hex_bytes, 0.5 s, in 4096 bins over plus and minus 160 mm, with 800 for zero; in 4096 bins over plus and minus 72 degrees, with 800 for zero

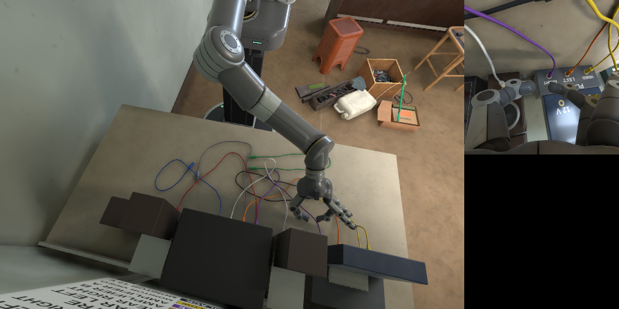R 285 790 120, 8 71 -70, 97 -21 -10, 22, tips 0 -23 158, 30 125 157, 0 22 160, -30 122 160. Base. Camera 863, 0 90 43, 100 0 0

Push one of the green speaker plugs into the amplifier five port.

7E05412D5A237B6A2BDB58008008008008008008008008008008137EF800800800
